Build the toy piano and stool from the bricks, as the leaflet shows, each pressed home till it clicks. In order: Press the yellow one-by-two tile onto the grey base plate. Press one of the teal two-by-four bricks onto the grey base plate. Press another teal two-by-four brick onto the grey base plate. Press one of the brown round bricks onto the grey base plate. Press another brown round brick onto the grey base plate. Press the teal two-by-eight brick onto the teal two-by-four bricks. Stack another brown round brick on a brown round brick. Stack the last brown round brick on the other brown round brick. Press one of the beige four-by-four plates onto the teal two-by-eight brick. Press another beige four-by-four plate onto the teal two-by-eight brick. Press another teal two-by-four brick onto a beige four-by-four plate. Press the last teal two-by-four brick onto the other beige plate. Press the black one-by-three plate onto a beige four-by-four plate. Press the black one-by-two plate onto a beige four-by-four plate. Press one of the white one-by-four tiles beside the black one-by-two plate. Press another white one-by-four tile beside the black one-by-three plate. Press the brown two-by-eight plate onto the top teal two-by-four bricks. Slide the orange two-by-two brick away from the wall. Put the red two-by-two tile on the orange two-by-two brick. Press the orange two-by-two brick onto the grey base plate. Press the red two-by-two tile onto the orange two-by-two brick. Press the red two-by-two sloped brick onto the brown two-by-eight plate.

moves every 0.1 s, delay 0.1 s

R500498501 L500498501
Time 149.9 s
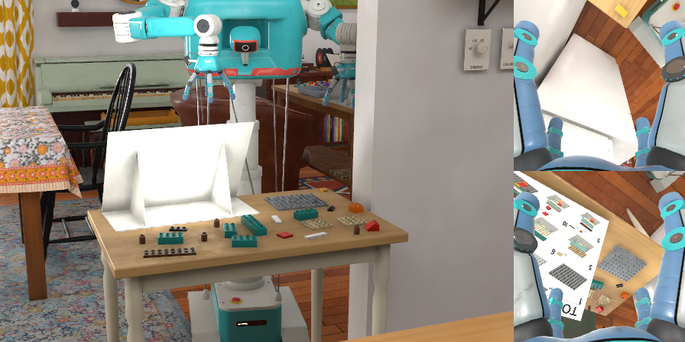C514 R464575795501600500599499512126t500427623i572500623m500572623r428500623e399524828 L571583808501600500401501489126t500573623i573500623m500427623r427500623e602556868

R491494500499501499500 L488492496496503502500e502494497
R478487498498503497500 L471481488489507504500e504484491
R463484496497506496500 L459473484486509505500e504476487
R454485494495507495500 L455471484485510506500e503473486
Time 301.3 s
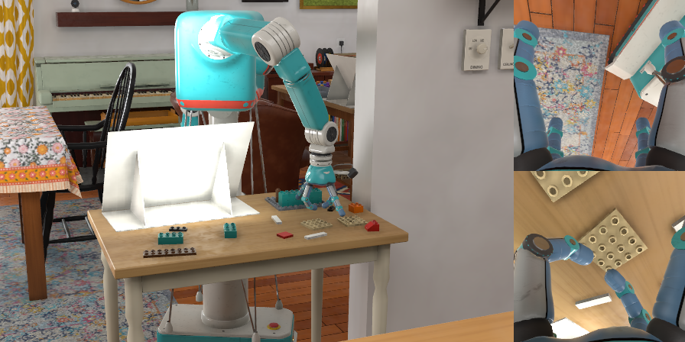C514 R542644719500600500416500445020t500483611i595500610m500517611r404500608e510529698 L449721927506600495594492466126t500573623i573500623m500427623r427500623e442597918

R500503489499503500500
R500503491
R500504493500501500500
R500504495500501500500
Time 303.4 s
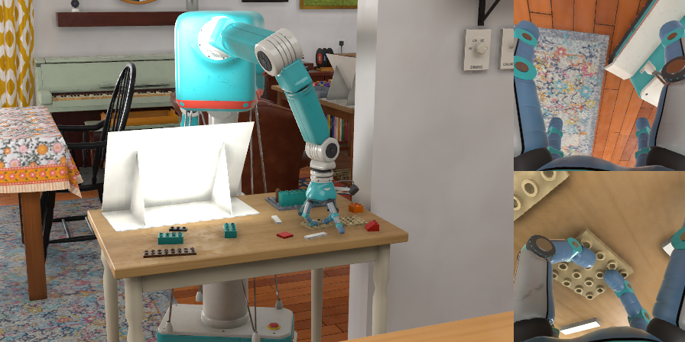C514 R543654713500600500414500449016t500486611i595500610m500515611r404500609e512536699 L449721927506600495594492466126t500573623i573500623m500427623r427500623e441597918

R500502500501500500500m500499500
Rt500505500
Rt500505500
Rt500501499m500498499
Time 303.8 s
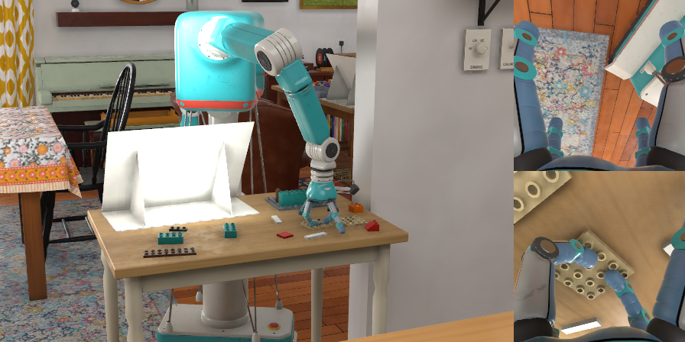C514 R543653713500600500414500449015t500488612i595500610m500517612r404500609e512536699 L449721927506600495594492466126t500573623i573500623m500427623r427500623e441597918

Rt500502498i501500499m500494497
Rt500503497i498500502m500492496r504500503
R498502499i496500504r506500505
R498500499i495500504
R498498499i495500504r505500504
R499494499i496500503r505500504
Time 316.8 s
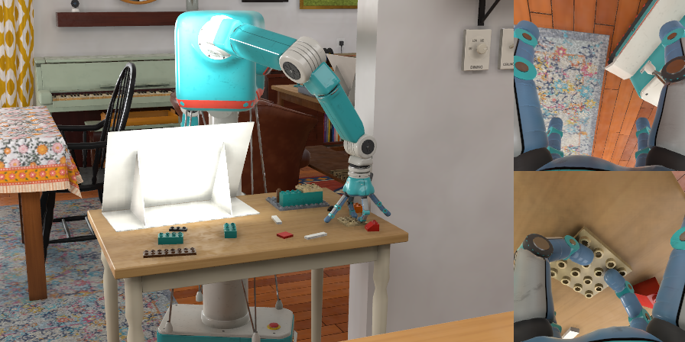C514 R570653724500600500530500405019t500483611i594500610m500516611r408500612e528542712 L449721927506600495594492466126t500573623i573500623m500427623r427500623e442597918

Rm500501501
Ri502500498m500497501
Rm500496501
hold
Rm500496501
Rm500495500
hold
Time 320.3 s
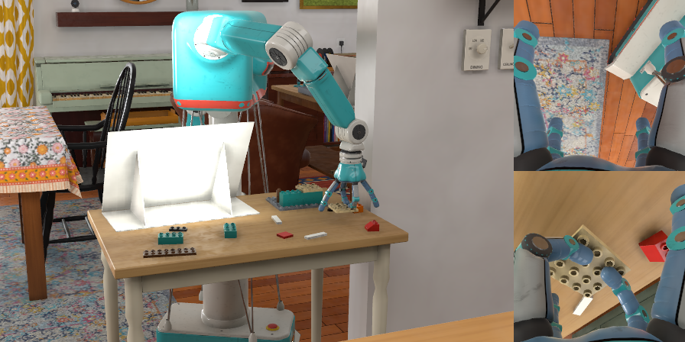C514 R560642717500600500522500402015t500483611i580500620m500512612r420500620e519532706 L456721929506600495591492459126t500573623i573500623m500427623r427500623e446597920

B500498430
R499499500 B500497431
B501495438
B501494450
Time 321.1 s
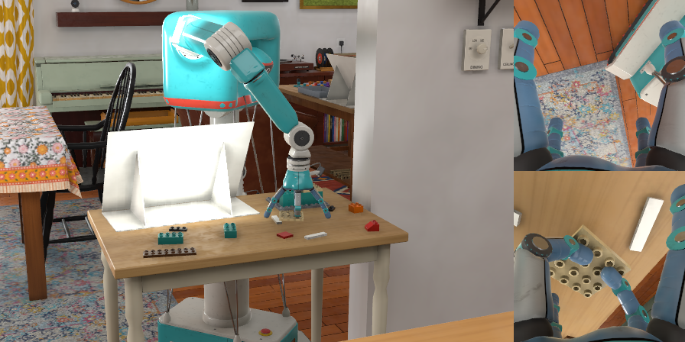C514 R526642700500600500496500400015t500483611i580500620m500512612r420500620e480532700 L482721931504600493577493436126t500573623i573500623m500427623r427500623e471597925

L499499500
hold
hold
R499493512500507500500 B500500500
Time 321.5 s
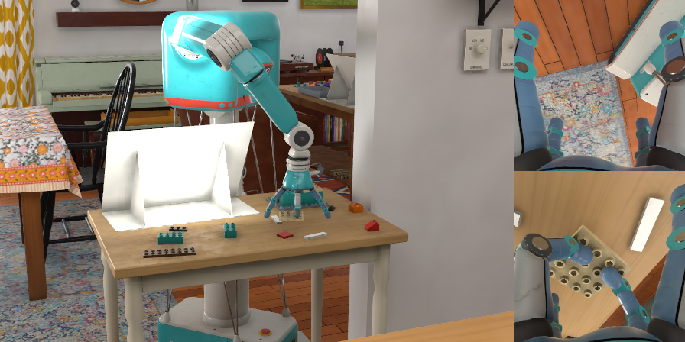C514 R526642700500600500495500400015t500483611i580500620m500512612r420500620e480532700 L482721931504600493577492436126t500573623i573500623m500427623r427500623e472597926

R499488524500513500500
R499488531500516500500
R499492532500518500500
R498494532500518500500
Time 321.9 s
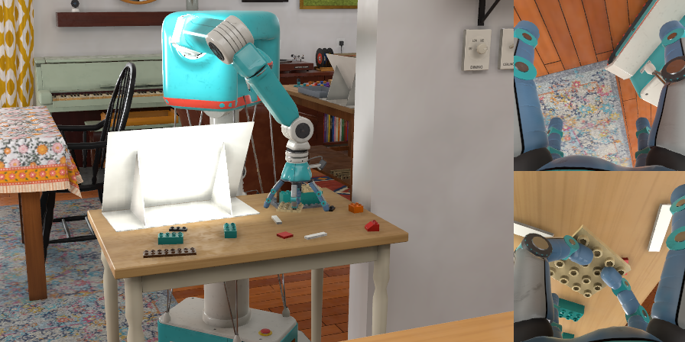C514 R525639710500600500477500403015t500483611i580500620m500512612r420500620e482528701 L482721931504600493577492436126t500573623i573500623m500427623r427500623e472597926

R498494533500518500500
R498495533500518500500
R499495532500519500500
R499496532500518500500e513500506
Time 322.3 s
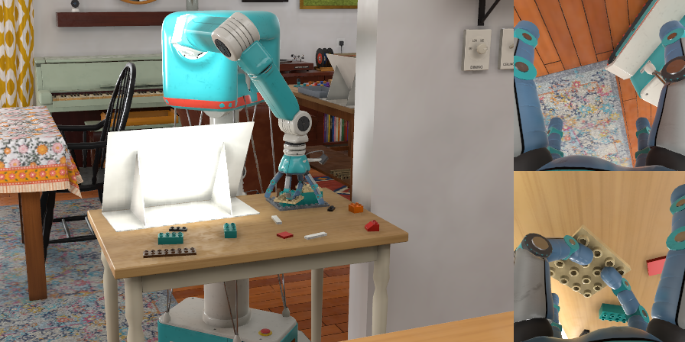C514 R525637724500600500452500412015t500483611i580500620m500512612r420500620e485526702 L482721931504600493577492436126t500573623i573500623m500427623r427500623e472597926

R499496533500518500500t500503498i499500500m500494496
R498497533500518500500t500503499i501500499m500496498r498500499
R498497533500518500500i504500498r496500498
R498498532500518501500i505500497r495500497
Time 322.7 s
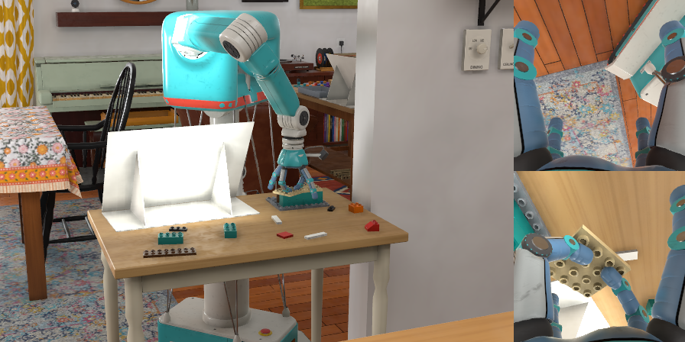C514 R524636738500600500430500428015t500483611i580500620m500512612r419500620e490527705 L482721931504600493577492436126t500573623i573500623m500427623r427500623e472597926

R499498532500519500500i504500498m500495497
R499499532500519500500
R498500532500518500500i502500499r498500499
R498501531500517500500e514513511
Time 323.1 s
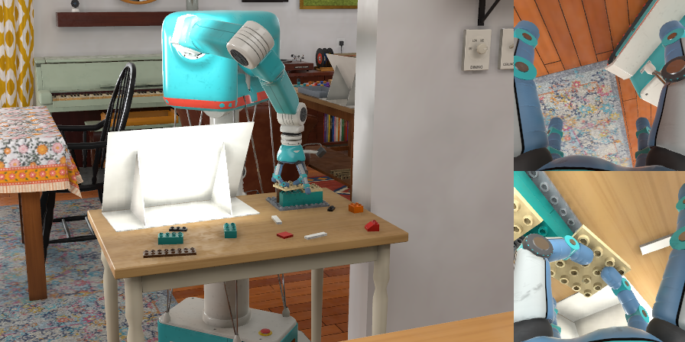C514 R524636752499600500413499450015t500483612i585500617m500512612r415500617e494532707 L482721931504600493577492436126t500573623i573500623m500427623r427500623e472597926

R498502529500516500500
R499506521500512500500
R499510512500507500500
R500507505
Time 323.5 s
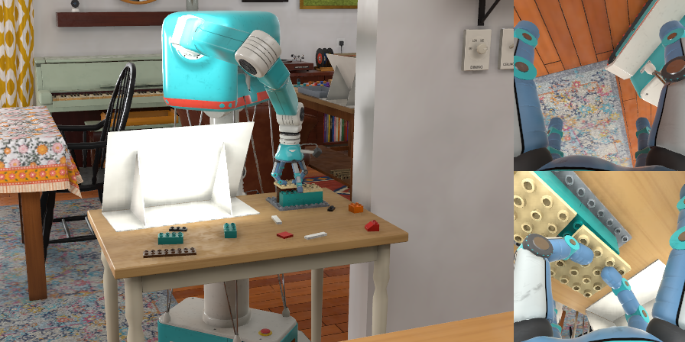C514 R523638762499600500405499468015t500483612i586500617m500512612r414500616e499537712 L482721931504600493577492436126t500573623i573500623m500427623r427500623e471597926

hold
hold
hold
R502501500
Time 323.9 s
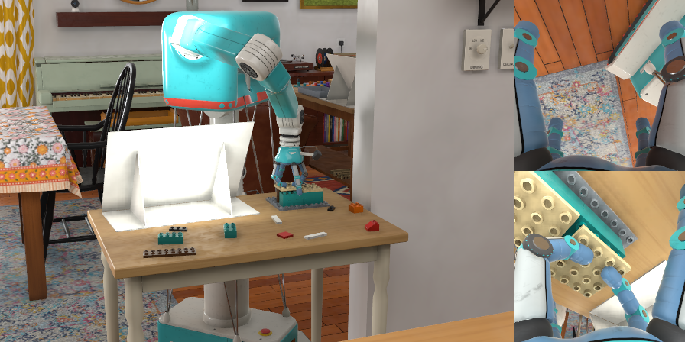C514 R524639763499600500405499469015t500483612i586500617m500512612r414500616e500540712 L482721931504600493577492436126t500573623i573500623m500427623r427500623e471597926

R504503501
R504504501
R502503500
hold
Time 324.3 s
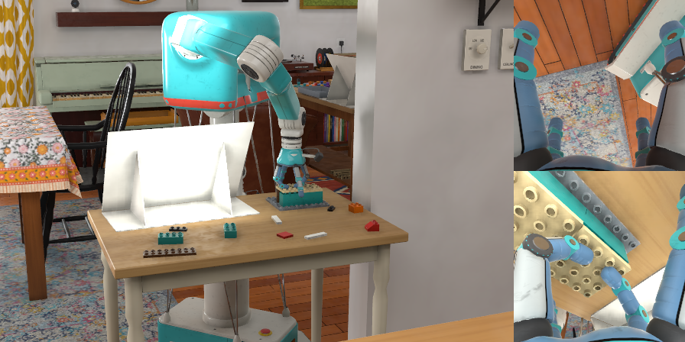C514 R525641763499600500405499469015t500483612i586500617m500512612r414500617e501541713 L482721931504600493577492436126t500573623i573500623m500427623r427500623e471597926

hold
R499503500
R499506500
R499508500500501500500
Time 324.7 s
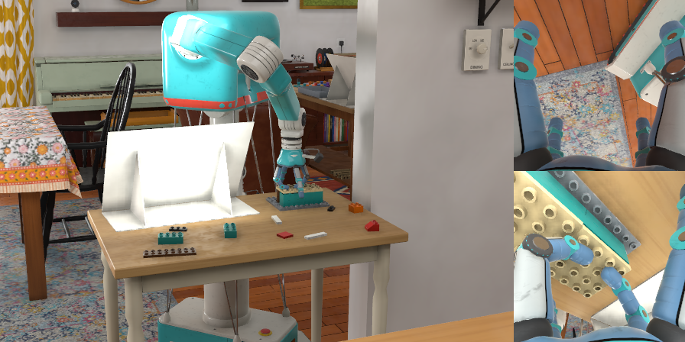C514 R525641763499600500405499469015t500483611i586500617m500512611r414500617e501541713 L482721931504600493577492436126t500573623i573500623m500427623r427500623e471597926

R499511500
Rt500503499m500494497
R499509500i499500501m500493497
Rt500504499i498500501r501500501
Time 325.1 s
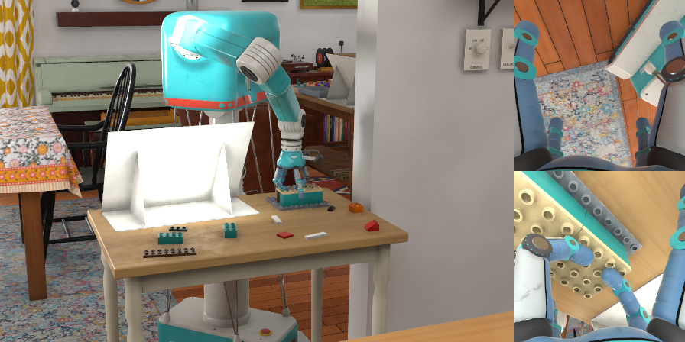C514 R525642763499600500405500470015t500484610i586500617m500512611r414500617e501542713 L482721931504600493577492436126t500573623i573500623m500427623r427500623e471597926

Rm500492497r502500501
hold
R499510500i497500502r501500500
R499511500500500500500i496500502r502500501
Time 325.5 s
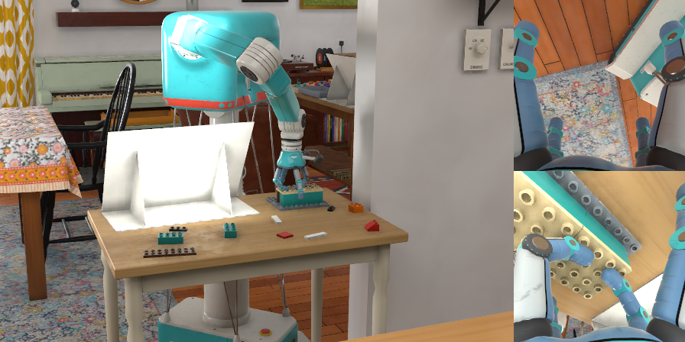C514 R525642763499600500405499470015t500484610i584500618m500513611r416500618e501542713 L482722931504600493576492436126t500573623i573500623m500427623r427500623e471597926

R499505500r503500502
R499499500t500503499i499500501m500494498
R499498500t500501499i502500499m500498499r500500499
Rt500500499m500501499r498500499
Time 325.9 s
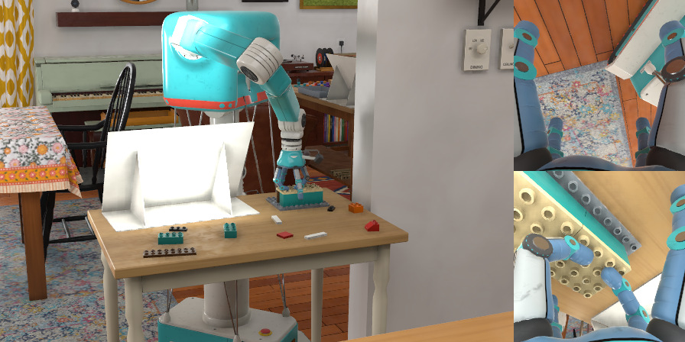C514 R525642763499600500405499470015t500483611i581500620m500512612r418500619e501542713 L482721931504600493576492436126t500573623i573500623m500427623r427500623e471597926

Rt500498499m500503499
Rr498500499
hold
R500497500i502500499m500503500r499500499
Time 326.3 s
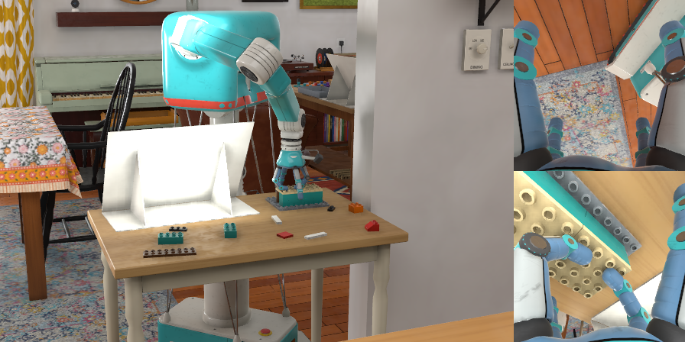C514 R525642763499600500405499470019t500482610i582500619m500514611r416500618e500542713 L482721931504600493577492436126t500573623i573500623m500427623r427500623e471597926

R500494500
R500489500t500502500i507500495r494500496e502490500
R500482500t500502501i509500493r491500494
R500478500t500501501i510500493r491500493
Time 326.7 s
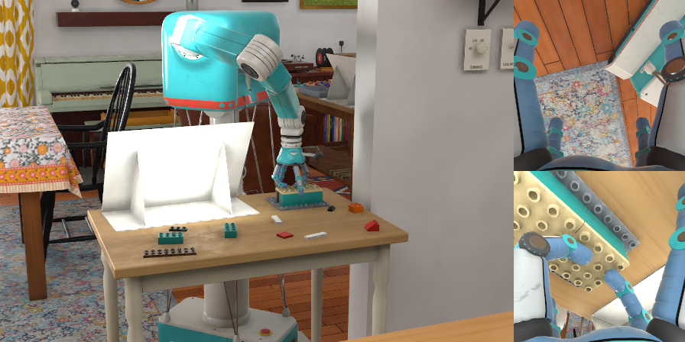C514 R525639763500600500405500470021t500482610i586500616m500516611r413500616e501540713 L482721931504600493577492436126t500573623i573500623m500427623r427500623e472597926

R500484500i508500494r493500495
Ri505500496
Rr497500497
Ri502500498
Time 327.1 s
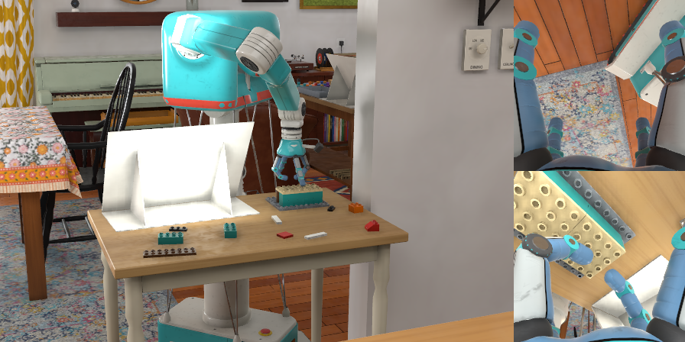C514 R525634763500600500405500470020t500483611i594500610m500517611r406500610e500536712 L482721931504600493576492436126t500573623i573500623m500427623r427500623e472597926

R500499498500499500500t500501500
R502496485500495500500
R505494471500489500500i503500497
R505496461500485500500i503500497
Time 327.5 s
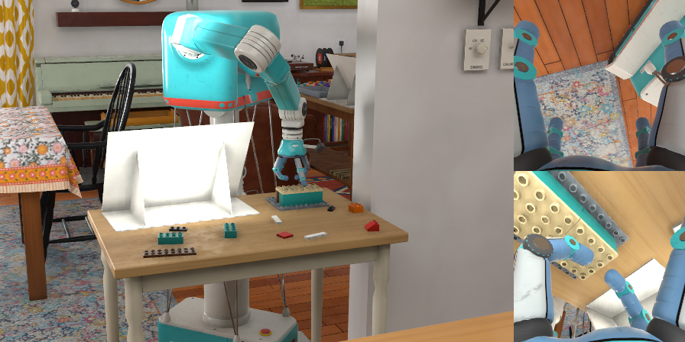C514 R526633759500600500406499465020t500484611i594500611m500517611r404500609e499534711 L482721931504600493577492436126t500573623i573500623m500427623r427500623e472597926

R503499457500483500500
R500500457500482500500
R498501458500482500500e484489490
R495502460500482500500e485491492
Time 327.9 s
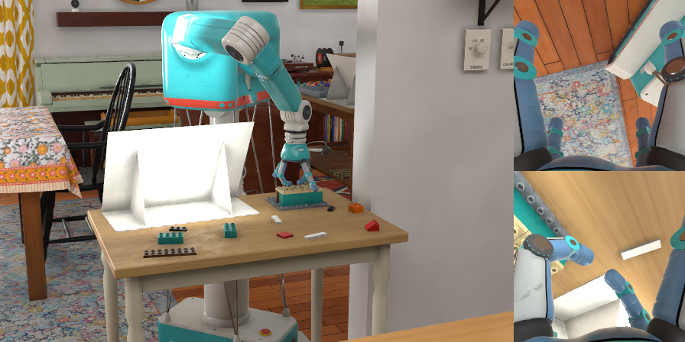C514 R526633741500600500418500443020t500484611i594500610m500517611r404500608e491529705 L482721931504600493577492436126t500573623i573500623m500427623r427500623e472597926

R492503462500482500500
R488503465500482500500
R485503467500482500500
R482503470500482500500
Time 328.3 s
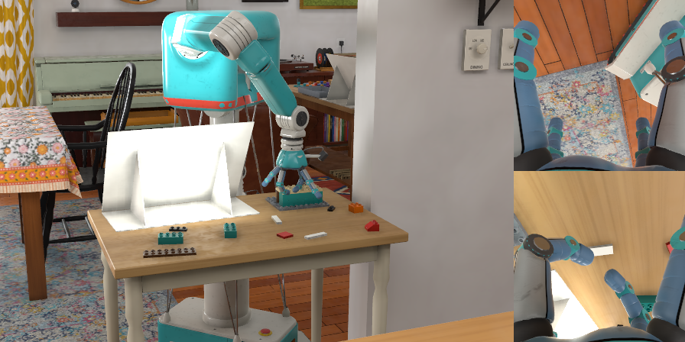C514 R522635725500600500436500423020t500484611i594500610m500517611r404500608e484525702 L482721931504600493577492436126t500573623i573500623m500427623r427500623e472597926

R479504471500482500500
R476504473500482500500e473503491
R473505475500482501500
R470505477500482501500
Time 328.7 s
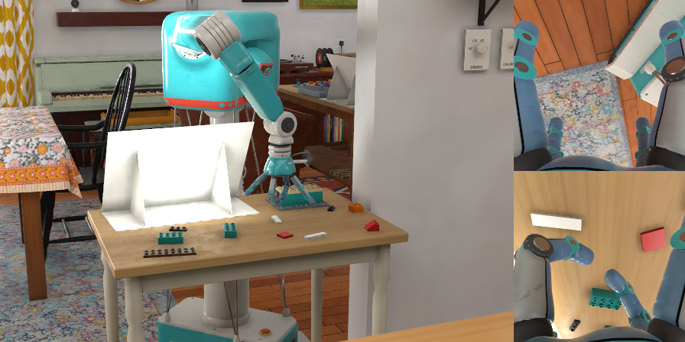C514 R513637713500600500459500409020t500484611i594500610m500517611r404500608e474525698 L482721931504600493577492436126t500573623i573500623m500427623r427500623e472597926

R468505480500482500500e469503493
R464505482500482500500e466503494
R461506483500483500500
R461507486501483500500e470501497
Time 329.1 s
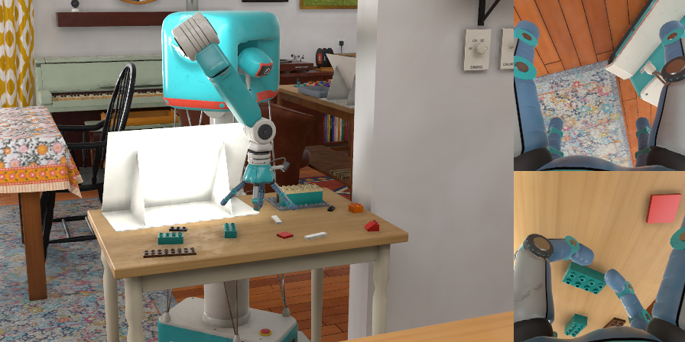C514 R498640704500600499484499401020t500484611i594500610m500517611r404500608e461526695 L482721931504600493576492436126t500573623i573500623m500427623r427500623e471597926

R462508489501484500500e471503498
R468508491500488500500
R477507495500492500500
R488504498500496500500
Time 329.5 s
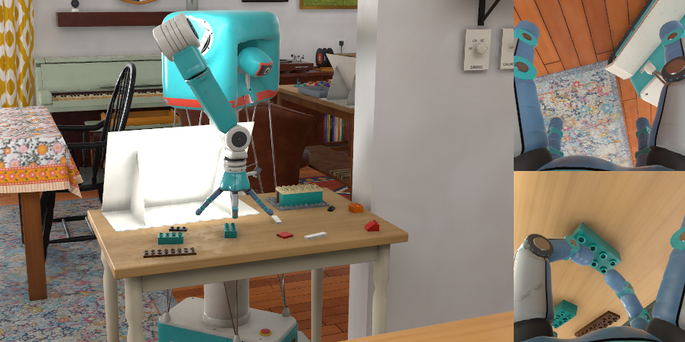C514 R483643700500600500505500400020t500484611i594500610m500517611r404500608e449526695 L482721931504600493577492436126t500573623i573500623m500427623r427500623e472597926

R496501499
hold
R500499500500500500500
R500500500
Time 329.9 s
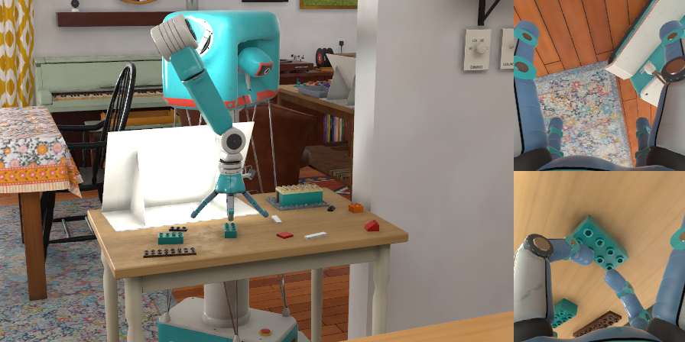C514 R481644699500600500507500400020t500484611i594500610m500517611r404500608e448527695 L482721931504600493577492436126t500573623i573500623m500427623r427500623e472597926

R500506500
R500513499
R500513499
R500510500
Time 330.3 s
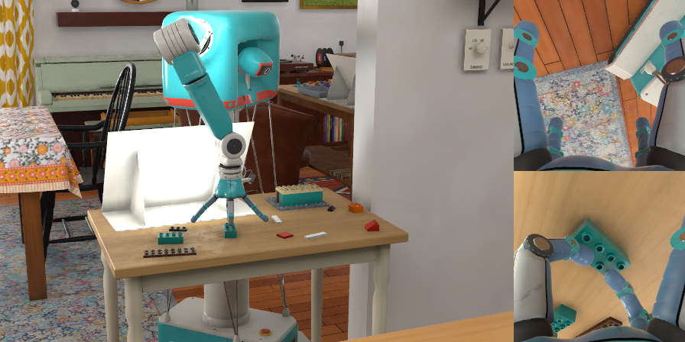C514 R481648699500600500507500400020t500484611i594500610m500517611r404500608e449529695 L482721931504600493577492436126t500573623i573500623m500427623r427500623e472597926

R500506501
R499503500
Rt500499501m500500501
hold
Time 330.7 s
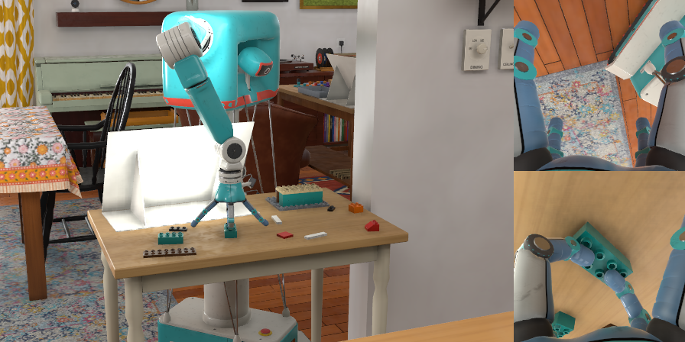C514 R482650699500600500507500400018t500484610i594500610m500516610r404500608e451531695 L482721931504600493577492436126t500573623i573500623m500427623r427500623e472597926

Rt500503501i502500498m500497501
Rt500504501m500496501
hold
Rt500505500m500501500
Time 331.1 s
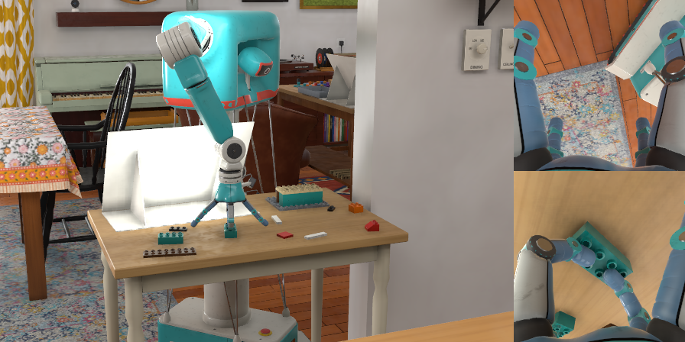C514 R482650699500600500507500400016t500486611i594500611m500515611r404500608e451531695 L482721931504600493577492436126t500573623i573500623m500427623r427500623e472597926

Rt500503500
Rt500502498i502500498m500496498r501500501
Rt500503497i499500500m500492496r504500503
R500500499i497500502r505500504
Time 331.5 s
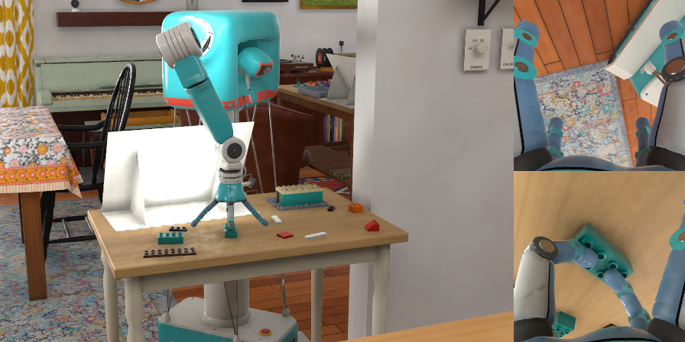C514 R482650699500600500507500400016t500487611i593500611m500516611r404500609e451531695 L482721931504600493577492436126t500573623i573500623m500427623r427500623e472597926

R499497500i496500503r505500504
R499493500r505500504
R500489500i499500500r505500504
R500485500r506500504
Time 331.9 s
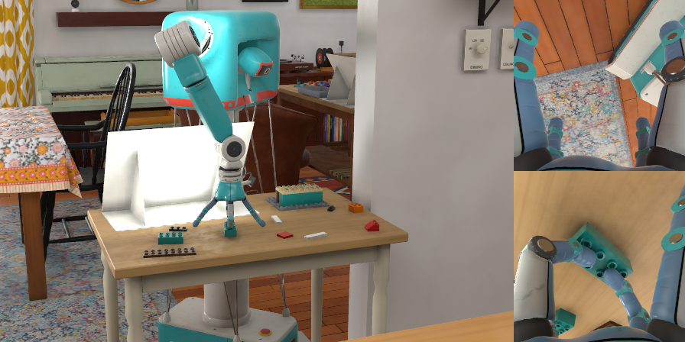C514 R481649699500600500507500400015t500486611i586500617m500515611r410500613e450530695 L482721931504600493577492436126t500573623i573500623m500427623r427500623e472597926

R500482500i501500499r506500504
R500487500r506500504
Rr506500503
hold
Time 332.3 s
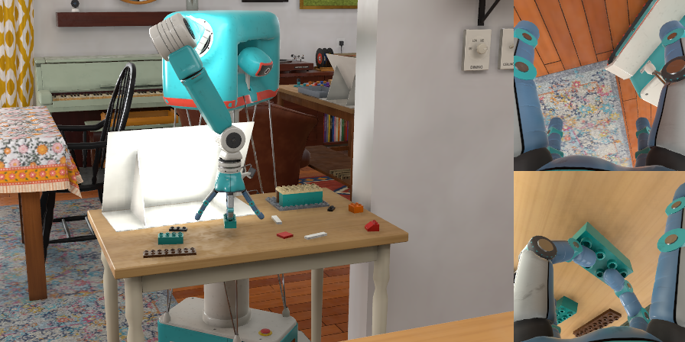C514 R481643699500600500507500400015t500486611i583500619m500515611r417500618e447526695 L482721931504600493577492436126t500573623i573500623m500427623r427500623e472597926

hold
R513494507500506500500
R526488514500512500500
R535488520500515500500
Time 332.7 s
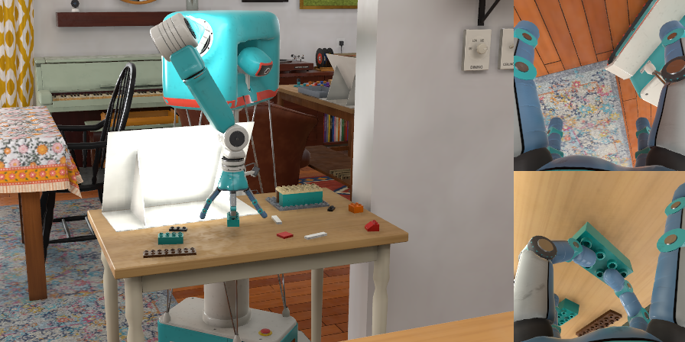C514 R485642701500600500501500400015t500486611i583500619m500515611r420500619e448526695 L482721931504600493577492436126t500573623i573500623m500427623r427500623e472597926

R537490523500517500500e526503501
R537492525500518500500
R536492526499518500500
R534493527500518500500
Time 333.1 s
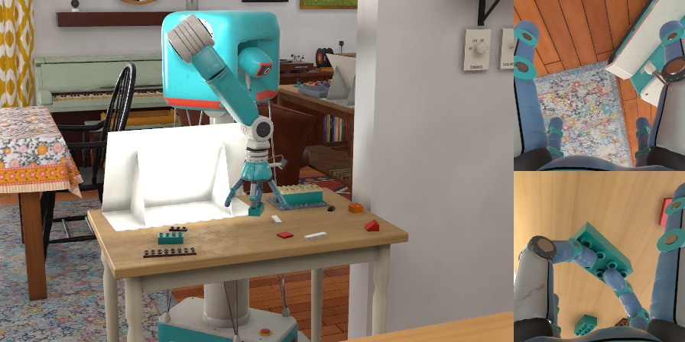C514 R501638711500600500476500403015t500486611i583500619m500515611r420500619e458527695 L482721931504600493577492436126t500573623i573500623m500427623r427500623e472597926

R533494528500518500500
R531494530500518500500
R530494531500518499500e530507508
R528494532500518499500
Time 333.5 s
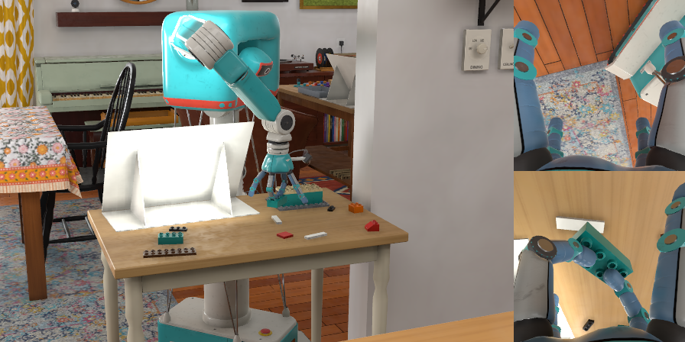C514 R515636723500600500451500413015t500486611i583500619m500515611r420500619e469531697 L482721931504600493577492436126t500573623i573500623m500427623r427500623e472597926

R527495533500519500500
R525496535500518500500
R524496536500518500500
R522496537499518500500
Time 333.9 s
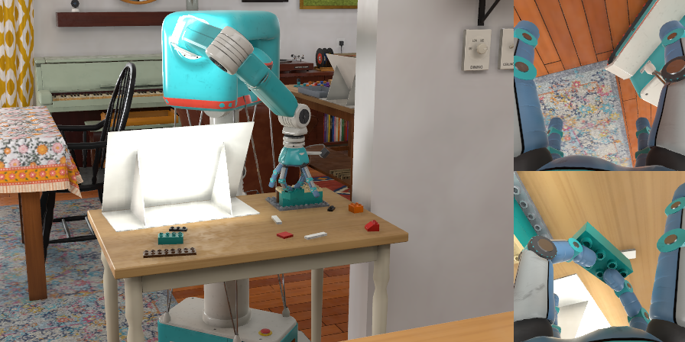C514 R526634738500600500430500429015t500486611i583500619m500515611r420500619e481535701 L482721931504600493577492436126t500573623i573500623m500427623r427500623e472597926

R521496538499518500500
R519497539500518499500e529509519
R518498540500518499500e527511520
R515499538500516500500e524512520
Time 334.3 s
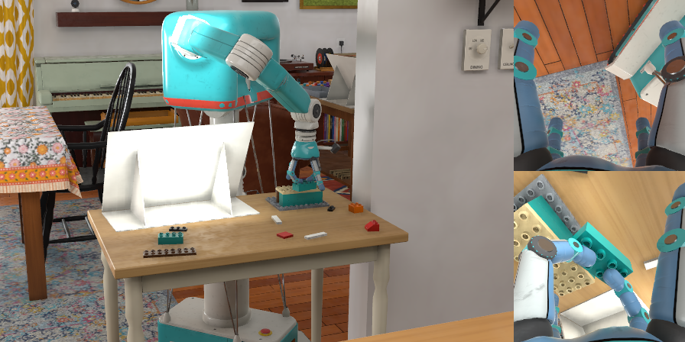C514 R535633754500600500413500450015t500486611i583500619m500515611r420500619e494539708 L482721931504600493577492436126t500573623i573500623m500427623r427500623e472597926

R512500533500514500500
R509502525500511500500
R505503518500507500500
R502502509500504499500
